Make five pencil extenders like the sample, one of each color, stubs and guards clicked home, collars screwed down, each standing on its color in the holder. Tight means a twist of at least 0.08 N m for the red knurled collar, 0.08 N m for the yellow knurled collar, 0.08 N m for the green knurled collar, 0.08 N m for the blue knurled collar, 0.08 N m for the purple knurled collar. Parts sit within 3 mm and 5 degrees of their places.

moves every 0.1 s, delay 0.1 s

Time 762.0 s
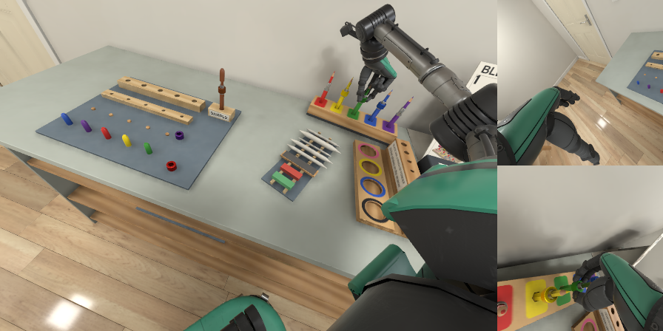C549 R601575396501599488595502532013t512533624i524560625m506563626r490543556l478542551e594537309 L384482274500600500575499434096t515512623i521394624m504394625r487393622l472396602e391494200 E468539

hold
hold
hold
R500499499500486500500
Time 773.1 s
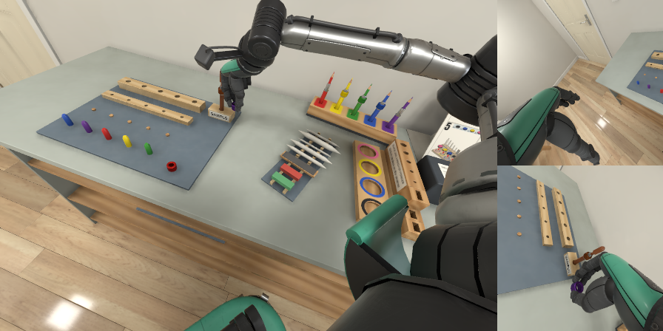C549 R502569363509599507450499587014t515531624i524559626m506562625r490542556l478541551e591524310 L384482274501600500575499434096t515512623i521394624m504394625r487393622l472396602e390494201 E468539

R553486508500495500500
R553487508500495500500
R553488507500495499500
R554489508500495499500
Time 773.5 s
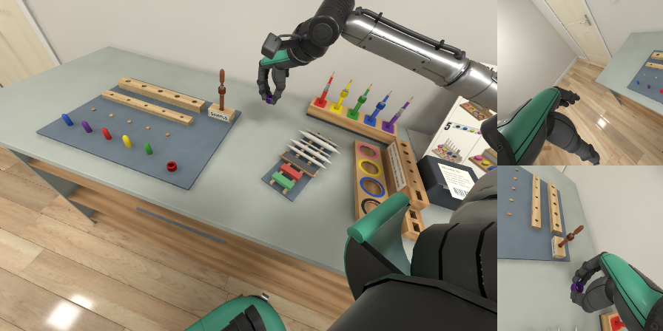C549 R525564366509599508444498583014t515531624i524559626m506562625r490543556l478541551e605531297 L384482274501600500575499434096t515512623i521394624m504394625r487393622l472396602e390494201 E468539

R554490508499495500500e518517473
R554491508499495500500e513519475
R554491508500495500500e511517479
R554490508500495500500e508512483
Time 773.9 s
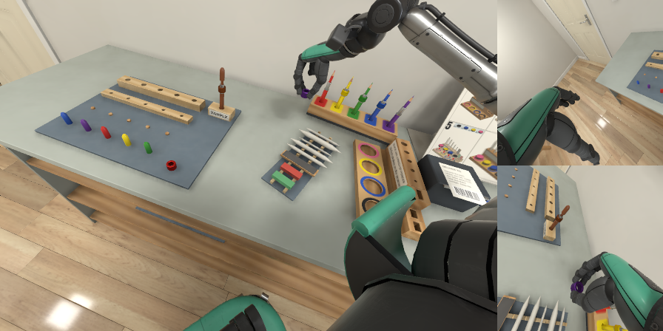C549 R548559370508599509438498578014t515531624i524559626m506562625r490543556l478541551e612538286 L384482274500600500575500434096t515512623i521394624m504394625r487393622l472396602e391494200 E468539

R555493507500495499500e506510486
R554492508500495499500e504510489
R554492509500495499500
R555493509500495500500
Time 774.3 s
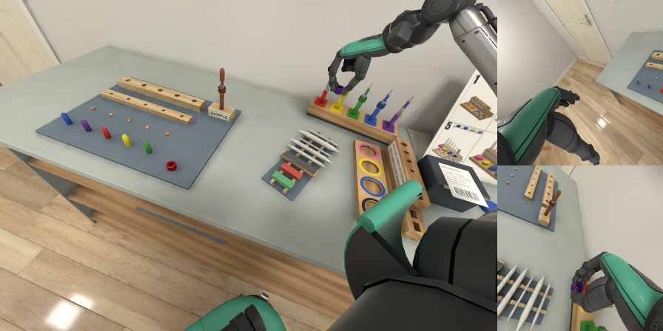C549 R571556373508599509432498574014t515531624i524559626m506562625r490543556l478541551e614542281 L384482274500600500575500434096t515512623i521394624m504394625r487393622l472396602e391494201 E468539

R555495508500495500500
R555495508500495499500
R554495508500495499500
R554495508500495500500
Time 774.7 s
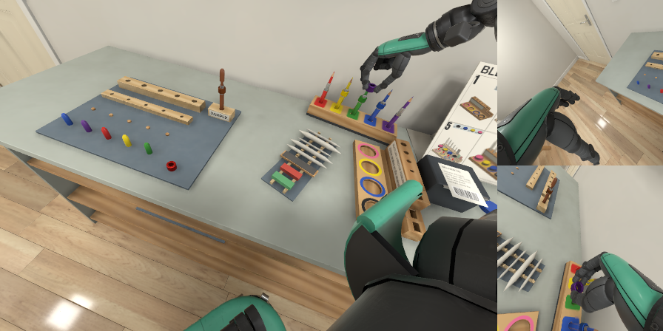C549 R594554377507599510427498568014t515531624i524559626m506562625r490543556l478541551e614541282 L384482274500600500575500434096t515512623i521394624m504394625r487393622l472396602e391494201 E468539

R555496508500495500500
R555499508500495499500
R555500508500496499500
R548503507500496499500
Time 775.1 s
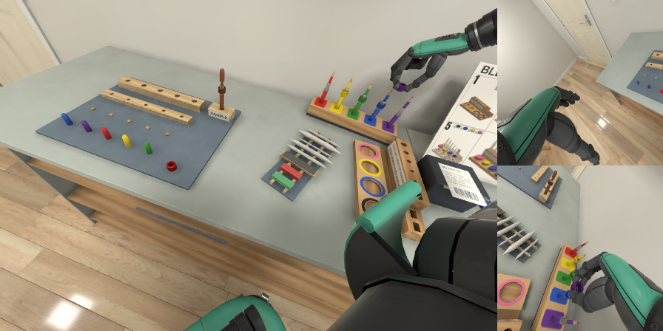C549 R617553380505599511423497563014t515531624i524559626m506562625r490543556l478541551e611535289 L384482274500600500575500434096t515512623i521394624m504394625r487393622l472396602e390494201 E468539

R537507506500495499500
R523507503500496498500
hold
R502500501
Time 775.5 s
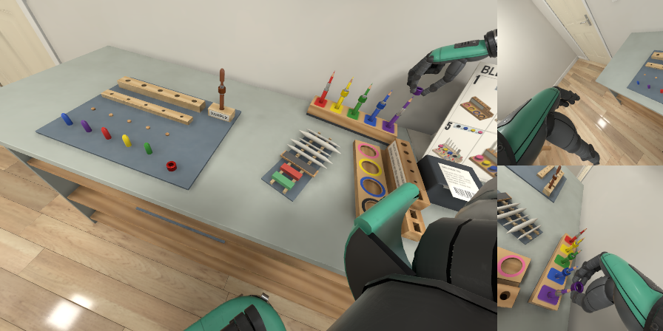C549 R628556381505599511419498559014t515531624i524559626m506562625r490543556l478541551e605529296 L384482274500600500575499434096t515512623i521394624m504394625r487393622l472396602e391494200 E468539

hold
R500500500
R500501500
R501503499499500501500
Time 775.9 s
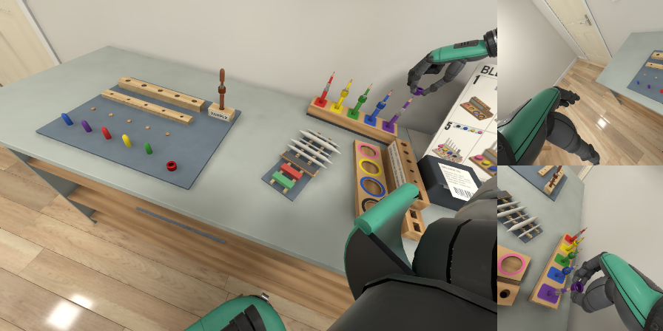C549 R628556382506599511419498559014t515531624i524559626m506562625r490543556l478541551e605529297 L384482274500600500575499434096t515512623i521394624m504394625r487393622l472396602e391494201 E468539

R501507499498500501500
R500512500
R500516500
R500520500500500501500
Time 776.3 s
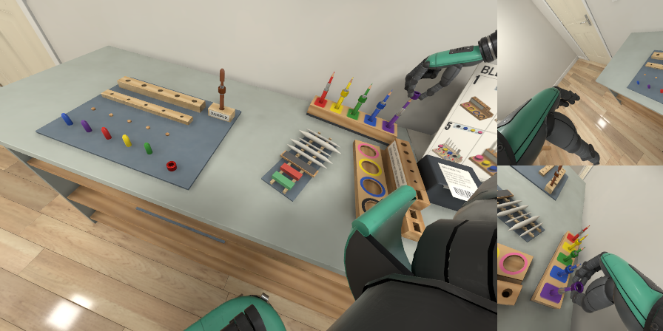C549 R628561381505599509419499559014t515531624i524559626m506562625r490543556l478541551e605529297 L384482274500600500575499434096t515512623i521394624m504394625r487393622l472396602e391494201 E468539

R501518499
R500513500
R499508500
R500505500
